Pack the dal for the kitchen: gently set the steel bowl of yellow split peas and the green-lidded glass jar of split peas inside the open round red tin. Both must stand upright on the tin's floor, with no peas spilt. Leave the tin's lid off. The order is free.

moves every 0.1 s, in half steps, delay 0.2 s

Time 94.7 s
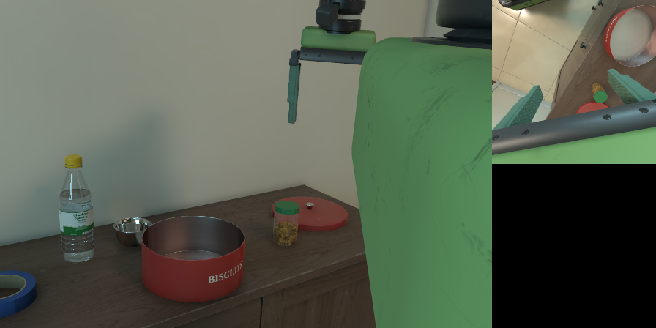C516 R537537448500600510402498519110e538470416

hold
R489500505498506501500
R470500513494514502500
R441502527488528503500
R412502541483540504500
R393502549480550506500
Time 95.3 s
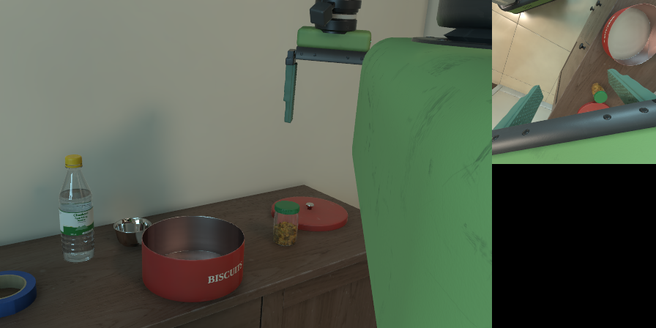C516 R536537448500600509402498522110e537470418

R384500553479554509500
R381498552480556513500
R380496555481556515500
R379494553482556517500
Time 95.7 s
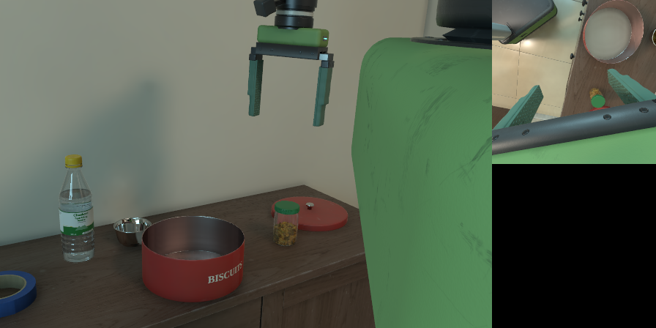C516 R520537456498600498411499546110e525470432

R379492556482556517500
R379490556483556518500
R378488559486556519500
R378486559488556522500
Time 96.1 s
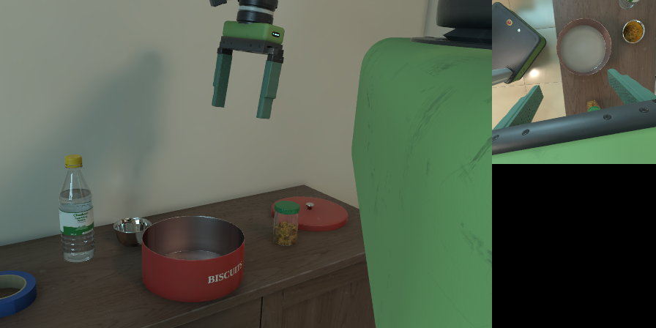C516 R500536465488599490431499572110e513470447

R378484559491556523500
R377482560492556524500
R377480560494556523500
R379478563495556525500
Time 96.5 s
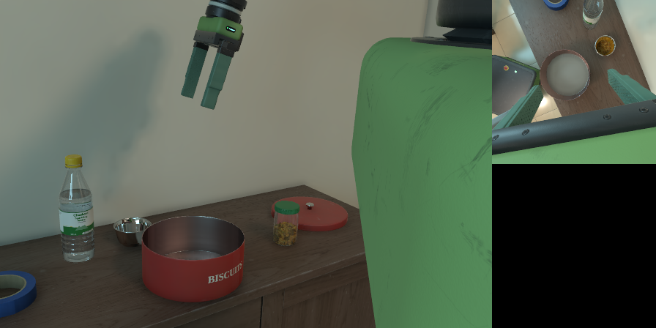C516 R476534475472595489462500592110e503470458

R379476563498556526500
R383474563499556524500
R387474560501554523500
R405476553502544521500
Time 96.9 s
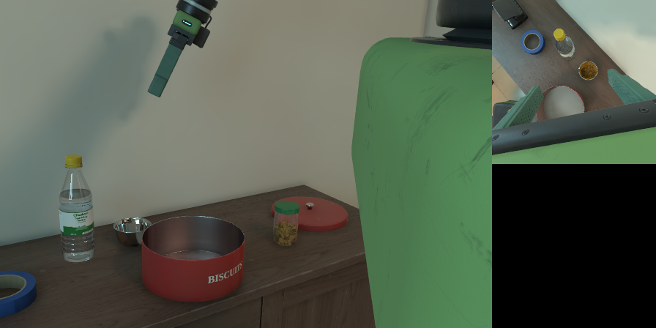C516 R458531484459591496489500599110e494470464

R431482541503534515500
R459488525504520509500
R482492512503510505500
hold
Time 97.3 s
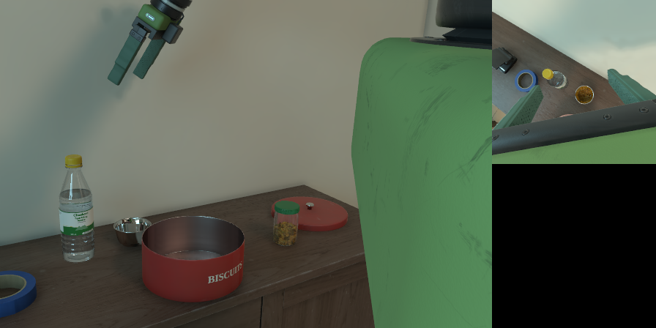C516 R441527494449585509518501598110e484470465

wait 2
R500500500
R500504500
R500512500e500512500
R500524500e500524500
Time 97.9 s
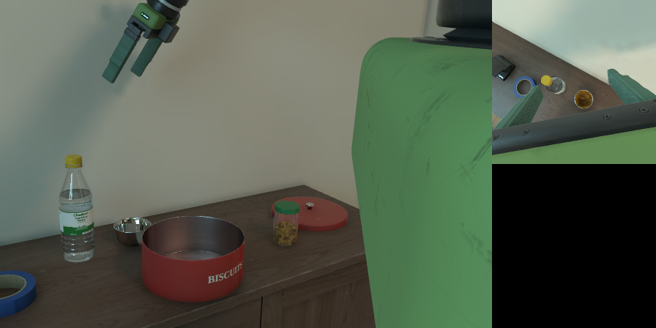C516 R439527495447584511521500598110e483470464

R500534500e502534499
R500544500e500544500
R500552500e497550499
R500562500e496554501
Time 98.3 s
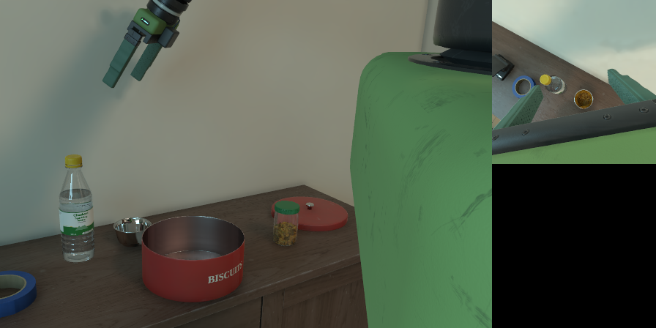C516 R439530495448584511521500598110e483473464

R500570500e491558501
R500570500e492558503
R500568500e494558502
R500566500e497558499
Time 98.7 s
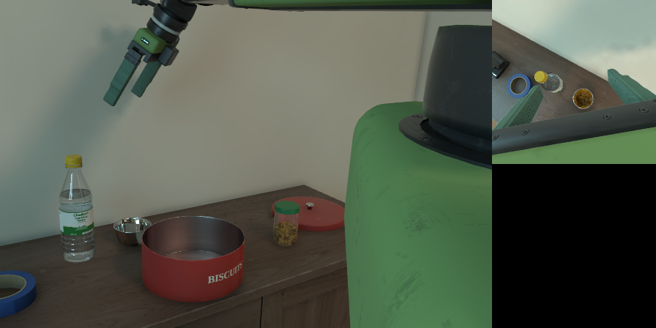C516 R439539495448585511521500598110e483482464

R499566498e497558499
R499566498e497558499
R500566500e498558501
R500566500e498558501
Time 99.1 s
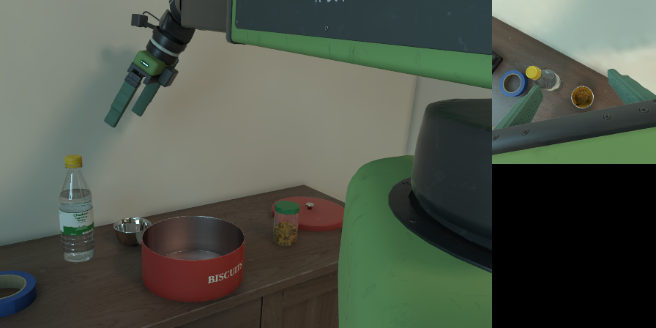C516 R439548495449585511521500598110e482492464

R500566500e498558501
R500566500e498558501
R500566500e498558501
R498566501e498558501
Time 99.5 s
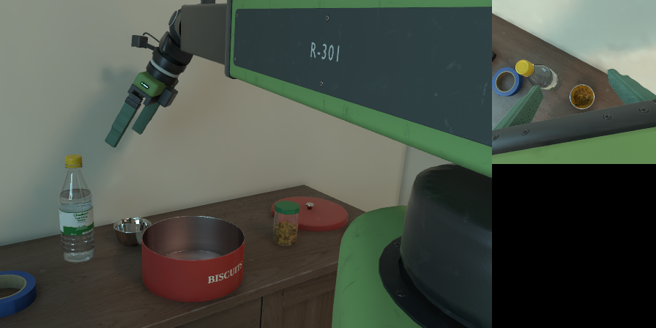C516 R439558495449585511521500598110e482502464

R500566500e498558501
R500564500e500558500
R500564500e500558500
R500566500e498558501
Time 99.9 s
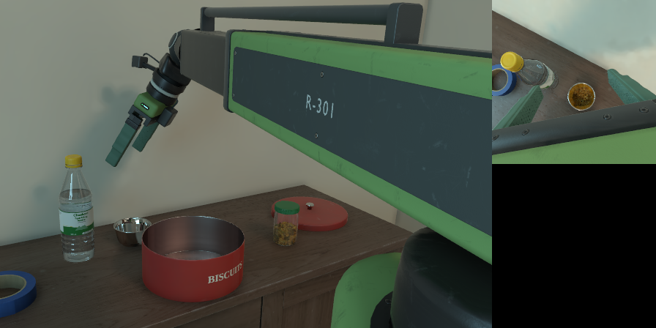C516 R439570495449585511521500598110e482512464

R500564500e498558501
R500564500e500558500
R500566500e498558501
R500564500e498558501
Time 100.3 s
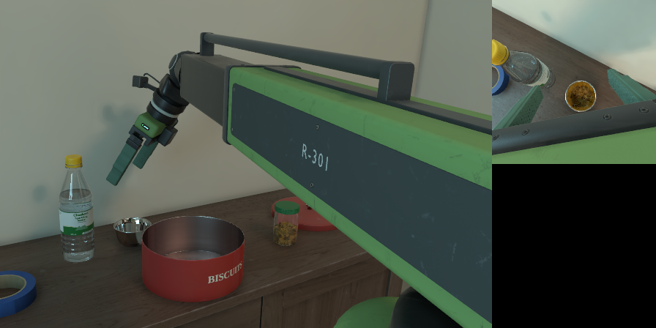C516 R439579495449585511521500598110e482522464

R500566500e498558501
R500564500e498558501
R500562500e500558500
R500558500e504558499
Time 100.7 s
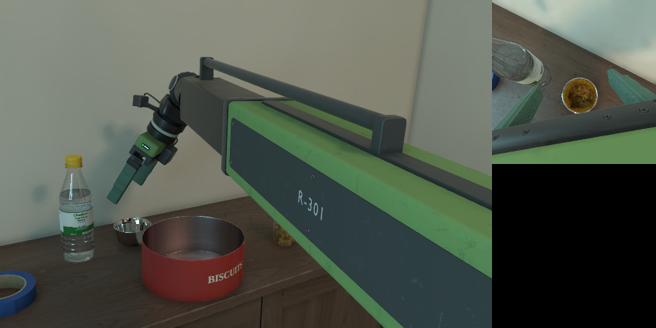C516 R439589495449585511521500598110e482532464

R500550500e506554498
R500538500e504542499
R500524500e502526499
R500512500e500512500
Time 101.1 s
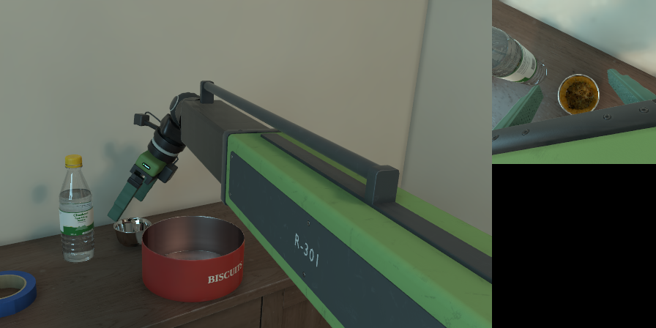C516 R439599495448585511521500598110e483542464

hold
hold
hold
R500504500
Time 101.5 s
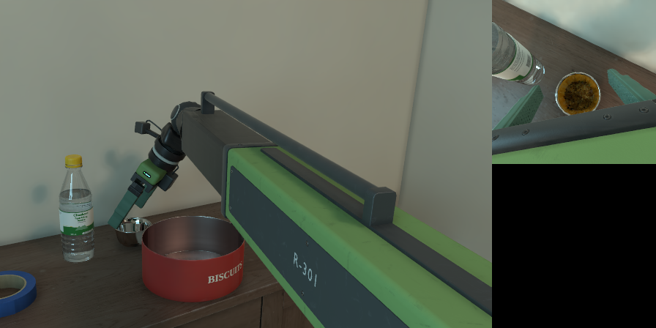C516 R439602495448584511521500598110e483546464

R500516500e500516500
R500534500e498534501
R500552500e498548501
R498558501e498556501
R498552501e500554500
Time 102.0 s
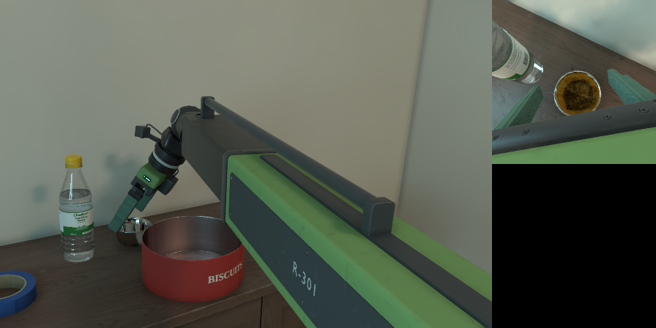C516 R439605495448584511521500598110e483548464

R500536500e502538499
hold
hold
hold
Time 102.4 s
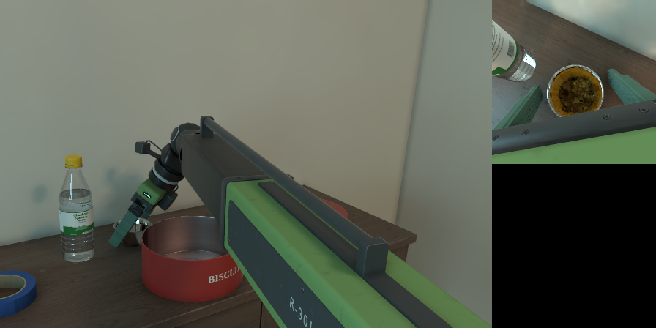C516 R439613495447584511521500598110e483556464

R500500500500500500460
R500500500500500500460
R500500500500500500464
hold
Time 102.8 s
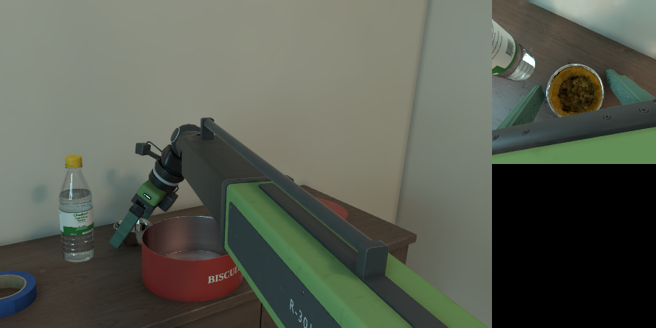C516 R439614495447584511521500598098e483557464

hold
hold
hold
hold
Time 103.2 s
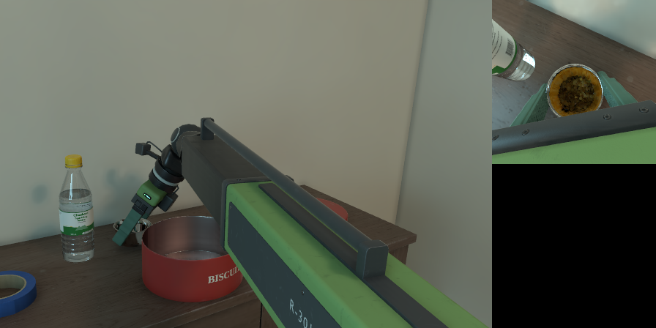C516 R439614495448584511521500598077e483557464

hold
R500490500e500490500
R500476500e500476500
R500456500e502460499
R500440500e504448499
R500430500e508442497
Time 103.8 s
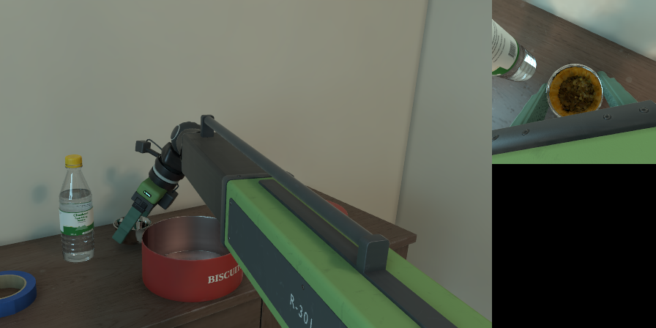C516 R439612495447584511521500598077e483556464

R500428500e508442497
R498430501e504442499
R498434501e502442499
R500434500e500442500
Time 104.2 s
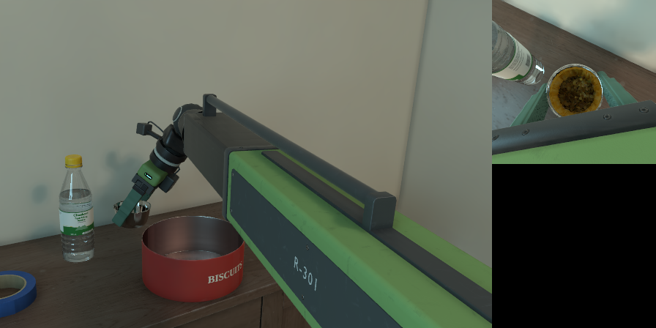C516 R439601495446583512521500598077e484546464

R500438500e499442498
R500448500e493444500
R500466500e491462501
hold
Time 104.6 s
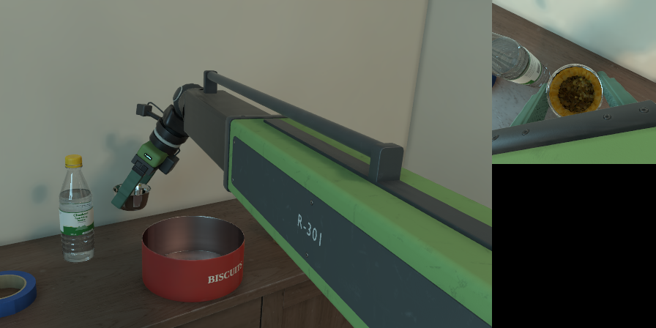C516 R439592495446583512521500598077e484536464

hold
hold
R514500486500506500500
R532500469500512500500
R558500447500520500500
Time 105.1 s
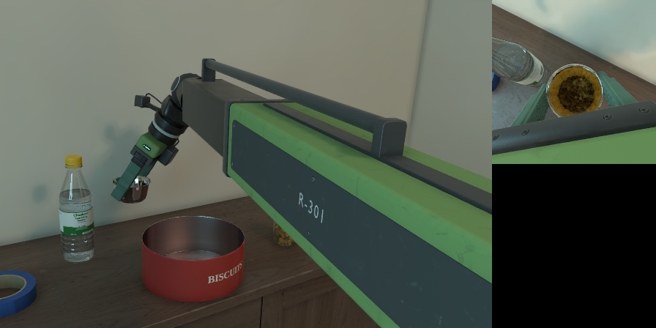C516 R439588495448584511521500598077e483532464

R579500431500526500500
R591500421500530500500
R594500417500532500500
R592500418500532500500
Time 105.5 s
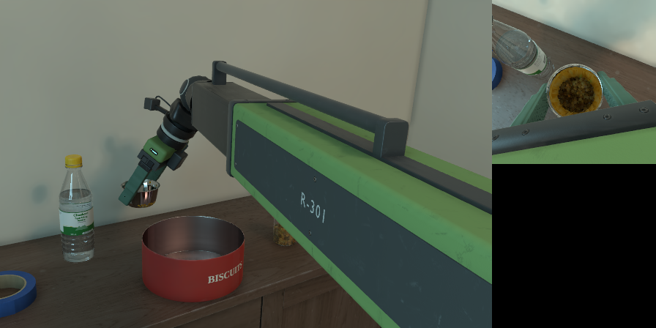C516 R447588488449584516530500595077e490532453

R585502425499530498500
R566502440499522498500
R545502459499516498500
R525500479
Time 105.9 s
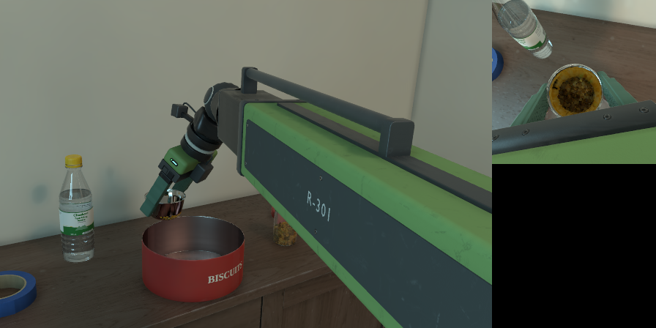C516 R463588474452584526547500588077e502532433

hold
R503500498
hold
hold
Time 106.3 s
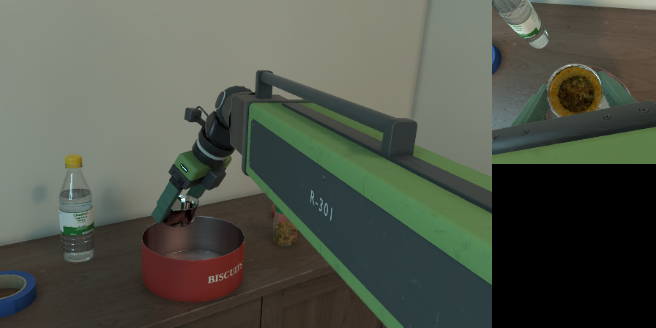C516 R469588469455584529553500585077e507532426

R500504500
R500514500e502516499
R500532500e502532499
R500550500e498546501
R500566500e495556503
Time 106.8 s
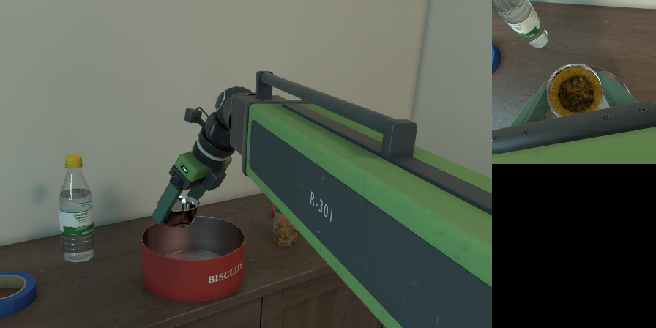C516 R469589469455585529553500585077e507532426

R500570500e493558504
R500568500501500502500e497558502
R500566500e498558501
R500564500e500558500
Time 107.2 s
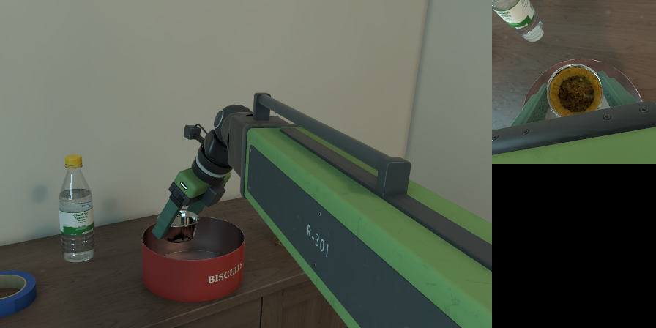C516 R469598469456585528553500585077e506541426

R500562500e502558499
R500554500e505558497
R500540500e507544496
hold
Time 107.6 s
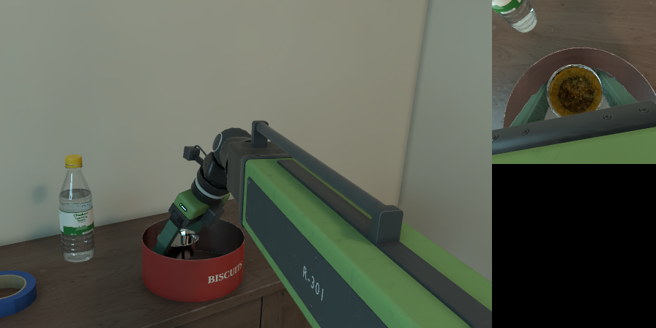C516 R469607469456585528553500585077e506551426

hold
hold
hold
R500502500500500500512
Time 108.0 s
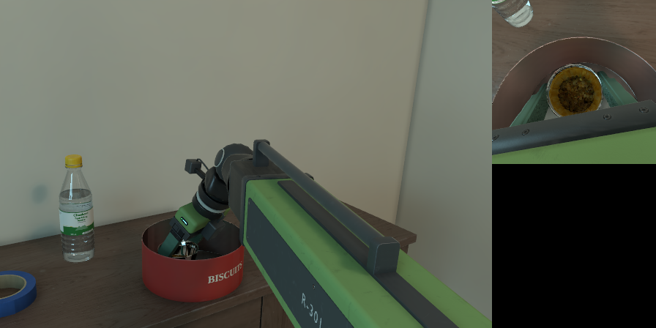C516 R469613469454584529553500585077e507556426

hold
hold
hold
hold
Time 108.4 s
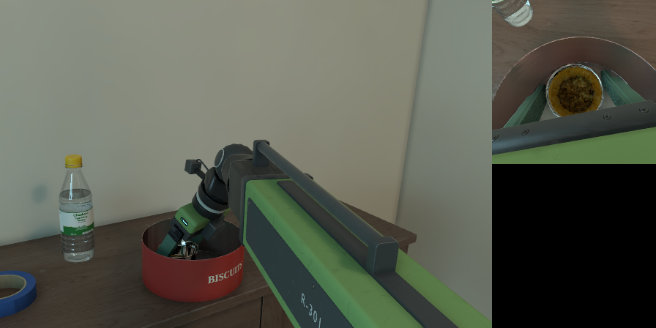C516 R469613469454584529553500585089e507556426

hold
R500496500
R500486500e500486500
R500468500e500470500
R500450500e502454499
R500434500e505444497
R500430500e505442497
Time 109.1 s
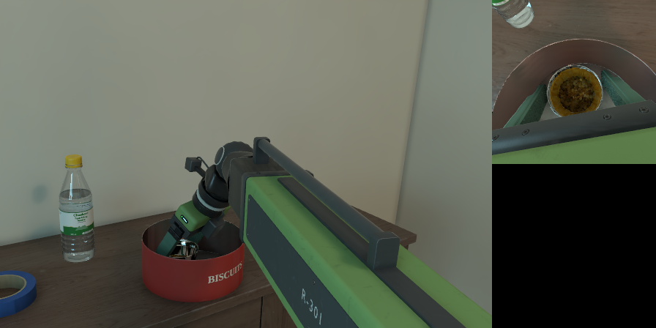C516 R469612469454584529553500585089e507555425

R500432500499500498500e505442497
R498434501e502442499
R498436501e500442500
R497444499e495442503
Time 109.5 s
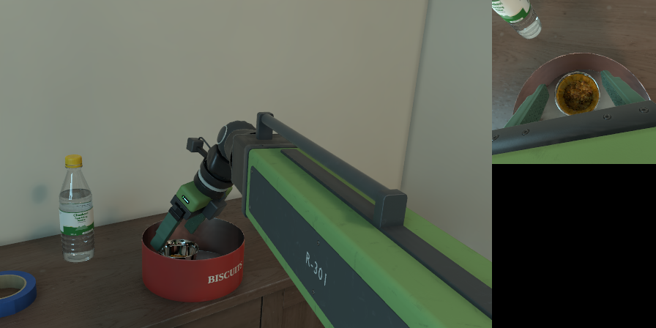C516 R469601469453583530553500585089e508545425

R499460498e493456504
hold
hold
hold
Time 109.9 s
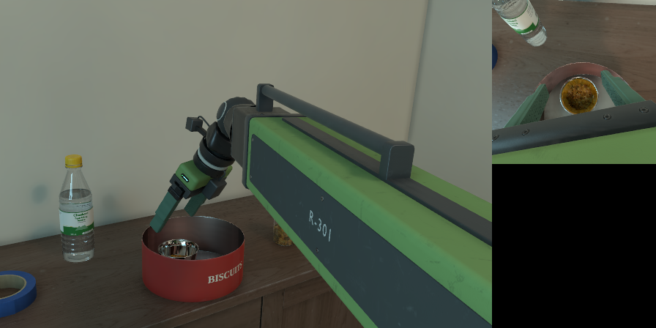C516 R469591469454584529553500585089e507535425

hold
R519500514500506500500
R543500529500512500500
R575500551500522500500
R599500566500528500500
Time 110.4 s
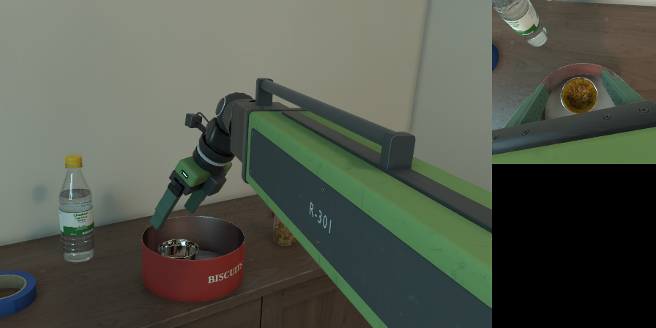C516 R470591469455584529554500584089e507534426

R614500578500534500500
R621500581500536500500
R621500581500536500500
R621500581502536499500
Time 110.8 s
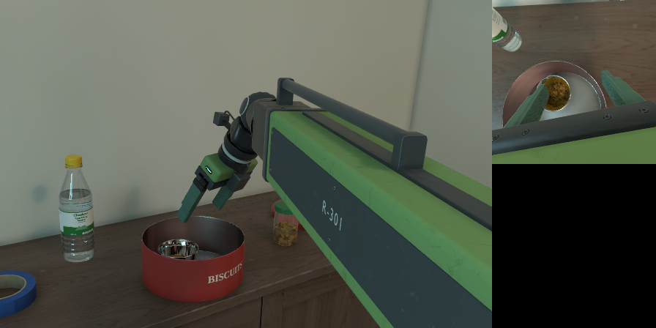C516 R484591479459584535565500576089e517534431

R621500581502536499500
R621500581502536499500
R617500576500534500500
R608500570500532500500
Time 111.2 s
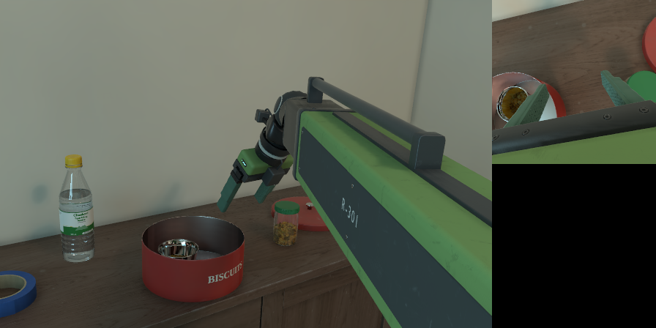C516 R504591493467584543580500560089e529534440

R587500555502526499500
R560500540502518499500
R530500521
hold
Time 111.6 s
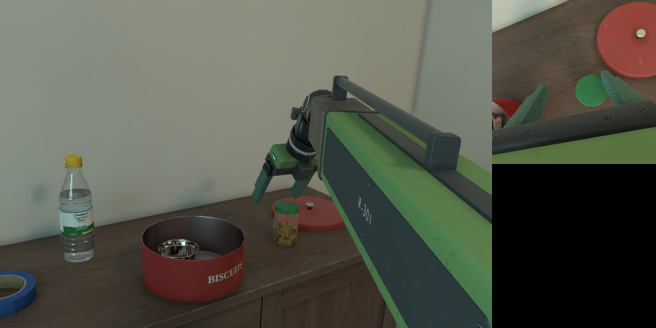C516 R521591504474584547589501546089e540534448

R504500502
hold
hold
R500504500
R500518500e497518499
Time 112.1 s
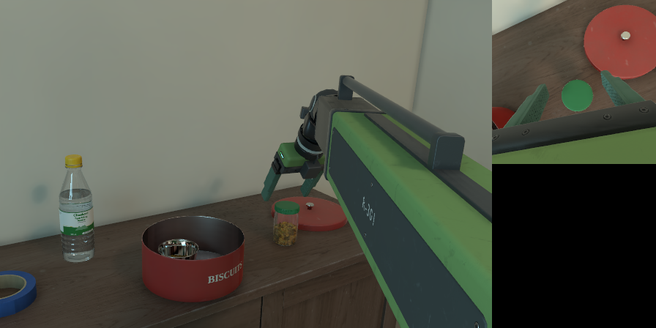C516 R527591508478584549591500541089e542534450

R500536500e497536499
R500554500e498550504
R500564500e496556505
R500564500e496558505
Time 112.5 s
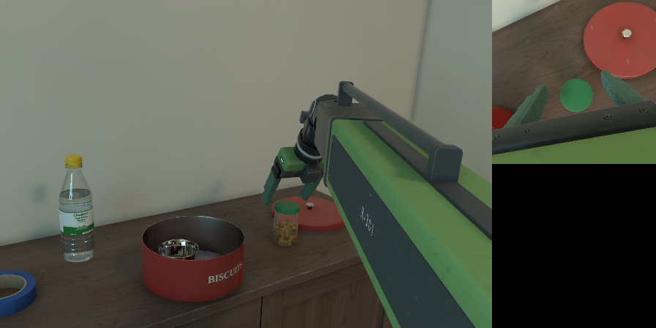C516 R527594508478584549591500541089e542537450

R500556500e499558498
R500540500e501542497
Re499522498
hold
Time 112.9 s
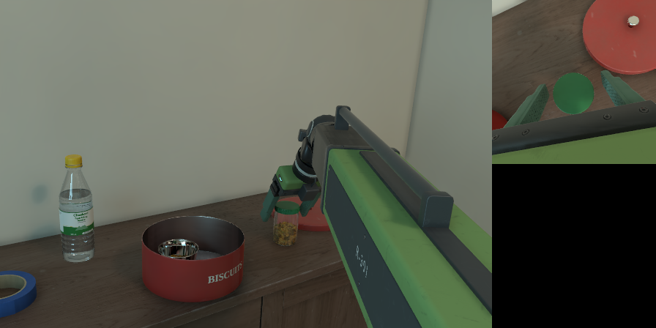C516 R527603508478584549591500541089e542546450

hold
hold
R499500498500500500460
R499500498500500500460
R500500500500500500463
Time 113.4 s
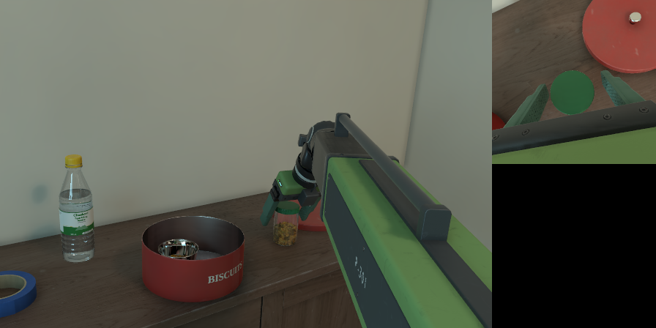C516 R527606508478584549591500541089e542549450

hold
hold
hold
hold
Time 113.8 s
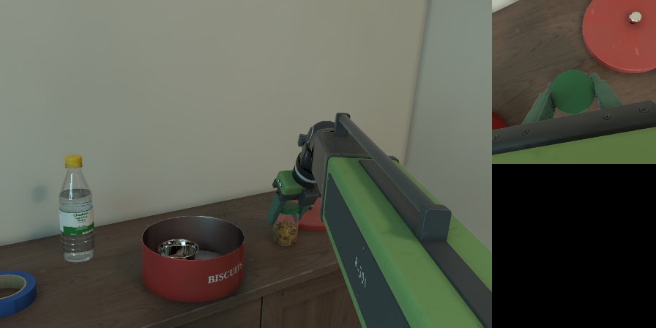C516 R527606508478584549591500541055e542549450

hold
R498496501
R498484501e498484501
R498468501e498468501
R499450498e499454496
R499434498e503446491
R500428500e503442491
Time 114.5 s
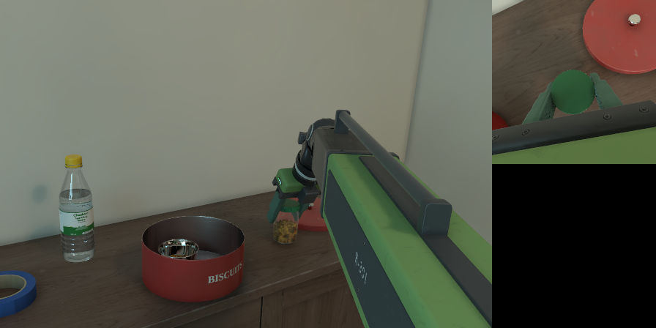C516 R527605508478584549591500541055e542547450

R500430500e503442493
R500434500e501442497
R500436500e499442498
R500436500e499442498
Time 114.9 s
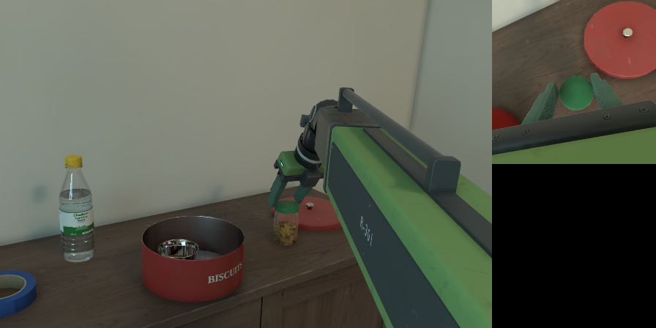C516 R527595508477583550591500541056e542538449

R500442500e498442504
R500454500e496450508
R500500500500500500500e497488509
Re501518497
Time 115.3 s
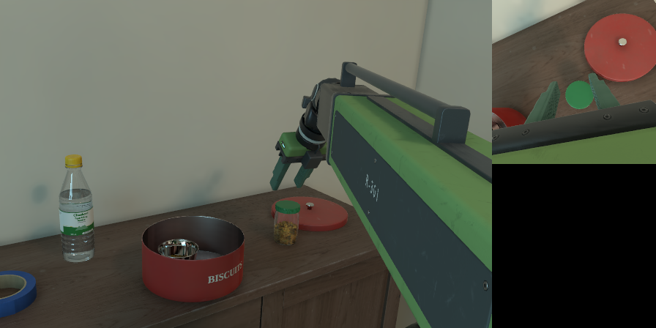C516 R527584508477583550591500541046e542528449

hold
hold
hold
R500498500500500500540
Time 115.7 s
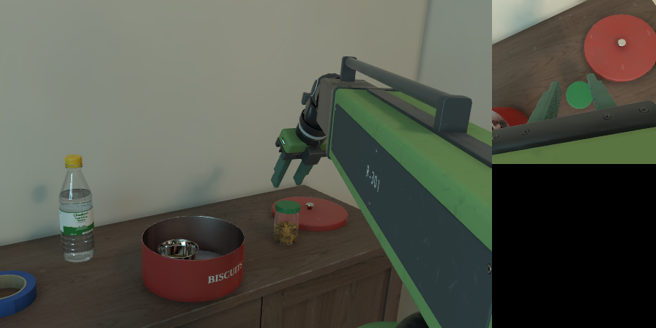C516 R527583508478584550591500541046e542527449

R501500504500500500540
R502500506500500500540
R502500506500500500529
hold
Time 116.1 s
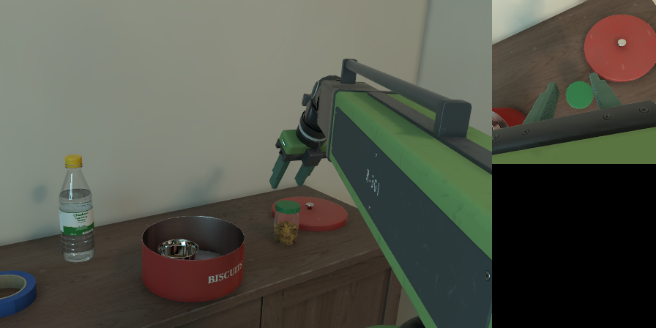C516 R527584508477583550591500541061e542528449

hold
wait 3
R498504501
R498516501e498516501
R498534501e500534500
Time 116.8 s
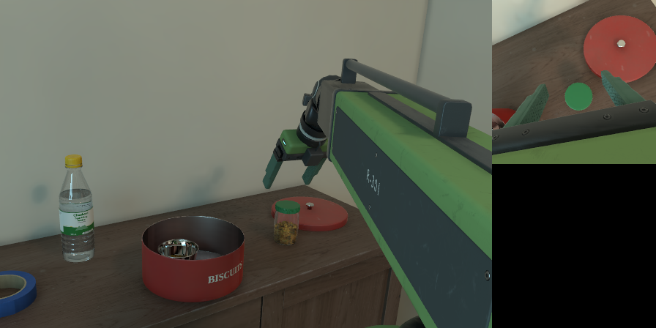C516 R527584509477583550591500541090e542528450

R500552500e499548503
R500566500e497556507
R500572500e496558508
R500568500e496558505
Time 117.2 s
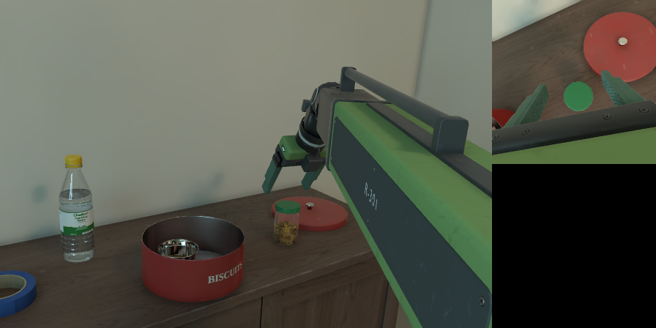C516 R527588509477583550591500541090e542532450

R500566500e499558503
R500562500e499558498
R500552500e502558492
R500534500e502540492
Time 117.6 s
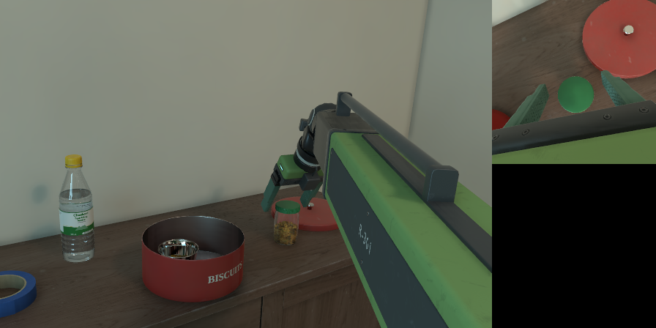C516 R527599509478584549591500541090e542542451

hold
hold
R500500500
hold
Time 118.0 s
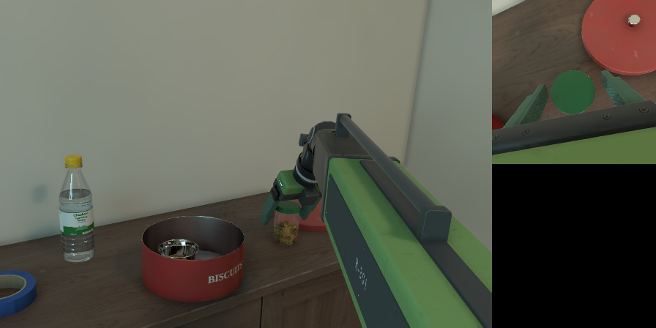C516 R527605509477583550591500541090e542550450

hold
R500500500500500500460
R500500500500500500460
R500500500500500500465
hold
